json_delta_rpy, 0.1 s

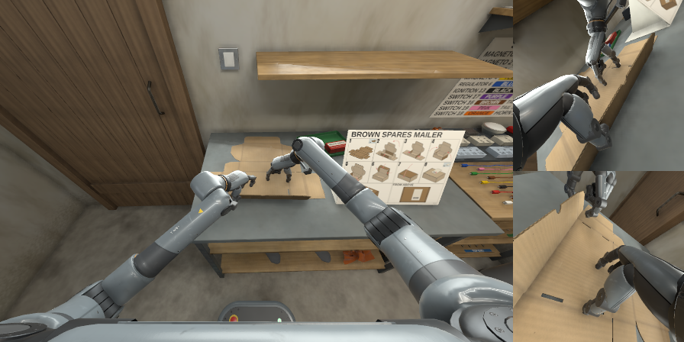R 629 -97 818, 1 2 -100, 21 98 2, 50, tips 16 0 124, 28 90 126, 6 44 68, -13 41 60. L 530 50 856, 16 -12 -98, -80 57 -20, 35, tips 18 -11 112, 27 -81 113, 6 -44 75, -13 -40 67. Base. Head 0 48. Camera 124 1 1423, 67 0 -74, 0 -100 0

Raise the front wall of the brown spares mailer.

{"right": {"grip": 0.56, "thumb": {"thumb_x": 0.1, "thumb_y": -1.0, "thumb_z": -0.1}, "middle": {"middle_x": 0.0, "middle_y": -0.3, "middle_z": 0.9}, "ring": {"ring_x": 0.1, "ring_y": -0.3, "ring_z": 1.0}}, "left": {"position": {"x": 12.3, "y": 0.2, "z": 0.3}}}
